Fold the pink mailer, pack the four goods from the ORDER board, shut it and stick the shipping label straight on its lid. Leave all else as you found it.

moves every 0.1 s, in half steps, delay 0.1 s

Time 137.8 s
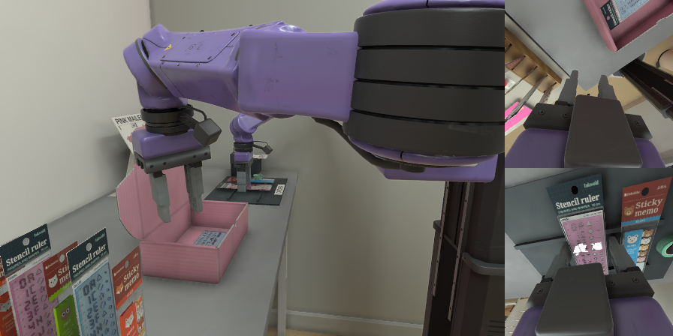C514 R492588540500600500520500598073e566496556 L471548374504599514584489553040e524500303

hold
R500500500500500500497
hold
R500500500500500500497
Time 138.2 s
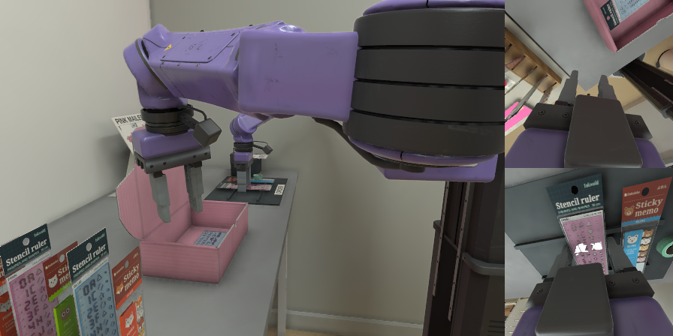C514 R492588540500600500520500598067e566496556 L471548374504599514584489553040e524500303

hold
R500500500500500500497
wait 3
R502466491500496500500
R504434478500490500500
R507416443500476500500
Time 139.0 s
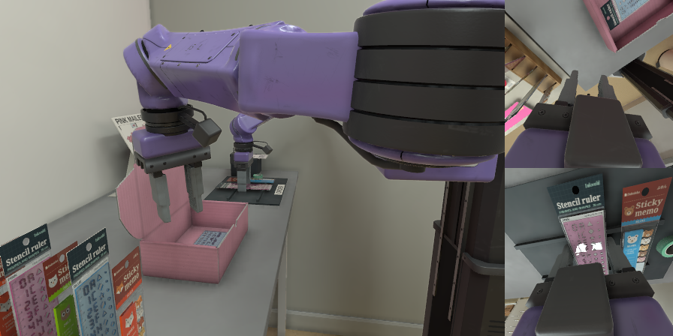C514 R492586539500600500519500598064e568495556 L471548374504599514584489553040e524500303

R512420412500464500500
R514434386500454500500
R511448374500450500500
R505464368500450500500e452480487
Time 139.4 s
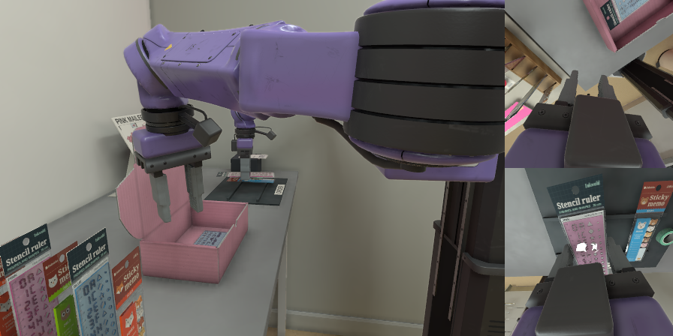C514 R494572525499600500498500600064e568492556 L471548374504599514584489553040e524500303

R499474366498452499500e431482479
R496484363498454499500
R493486361498454499500
R493490361500454500500
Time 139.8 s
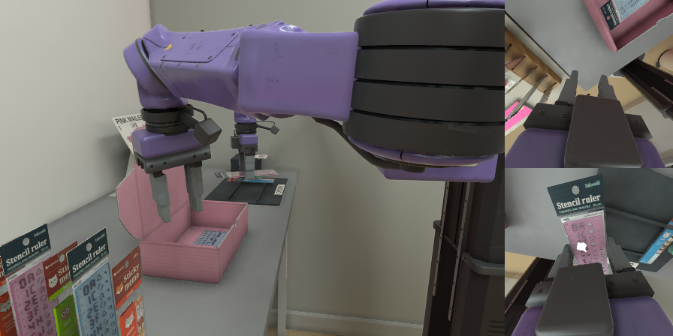C514 R494568502500600500470500595064e555488551 L471548374504599514584490553040e524500303

R490490361500454500500e401480445
R486490363500452500500e401486435
R479492363498450499500e400492424
R467494366497446500500e402494413
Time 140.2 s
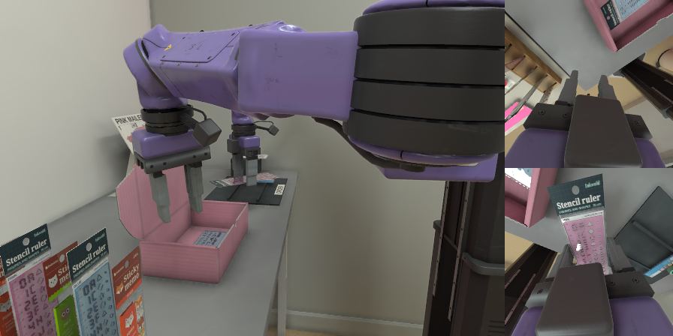C514 R493566481500600501448499585064e542485544 L471548374504599514584490553040e524500303

R453496368497442500500e405506406
R443498371497440500500e413514402
R439498373497438500500e421520395
R438500375499438502500e430526392
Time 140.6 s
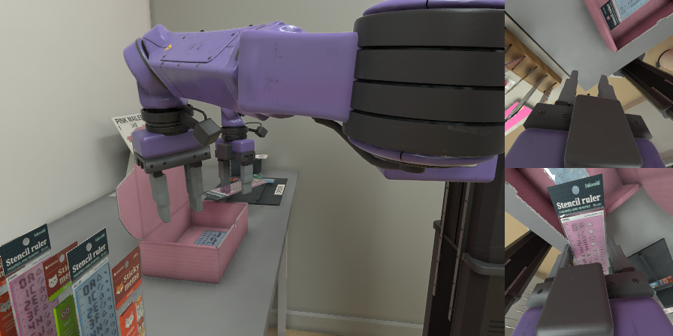C514 R485566456501600501420500560064e522486523 L471548374504599514584490553040e524500303

R437506377499440502500e440532389
R433520381499448502500e448544385
R435534393499458502500e458548385
R453530426499474502500e476536421
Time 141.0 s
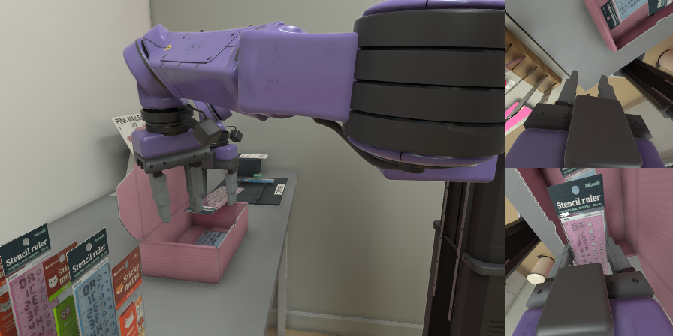C514 R475567435501600501404501529064e513492503 L471548374504599514584490553040e524500303

hold
hold
hold
hold
